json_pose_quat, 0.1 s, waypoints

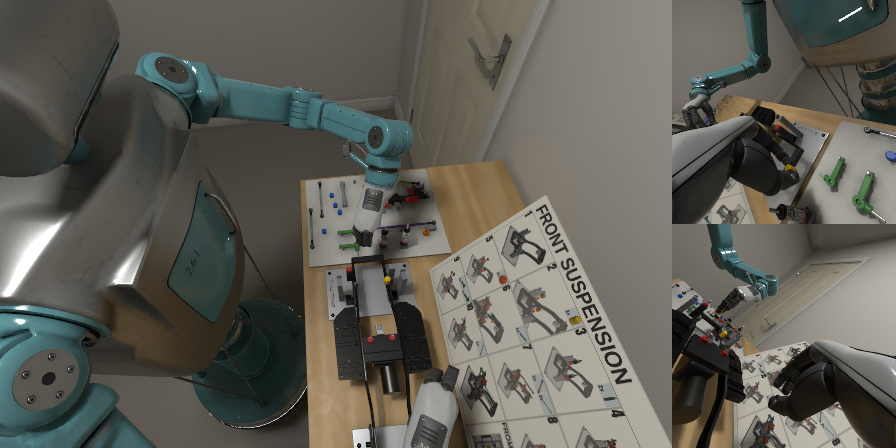R 529 -206 146, 35 44 -82, 29 78 55, 12, tips 15 33 124, 21 60 125, 4 60 125. L 422 97 94, 0 -1 -100, 26 97 -1, 1, tips 15 -35 124, 16 -58 126, 6 -44 67. Base. Camera 405 -289 732, -6 55 -83, 100 3 -6
{"right": {"position": [0.529, -0.206, 0.146], "rotation": [0.134, 0.195, 0.935, 0.264], "gripper": 0.012, "thumb": [0.015, 0.033, 0.124], "index": [0.021, 0.060, 0.125], "middle": [0.004, 0.060, 0.125]}, "left": {"position": [0.422, 0.097, 0.094], "rotation": [0.001, 0.132, 0.991, -0.005], "gripper": 0.001, "thumb": [0.015, -0.035, 0.124], "index": [0.016, -0.058, 0.126], "middle": [0.006, -0.044, 0.067]}, "base": [0.000, 0.000, 0.000]}

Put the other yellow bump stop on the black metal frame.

{"right": {"position": [0.529, -0.206, 0.145], "rotation": [0.131, 0.192, 0.936, 0.265]}, "left": {"position": [0.413, 0.054, 0.122], "rotation": [-0.001, 0.139, 0.990, -0.006], "gripper": 0.000, "thumb": [0.016, -0.040, 0.123], "index": [0.017, -0.054, 0.125]}, "base": [0.000, 0.000, 0.001]}
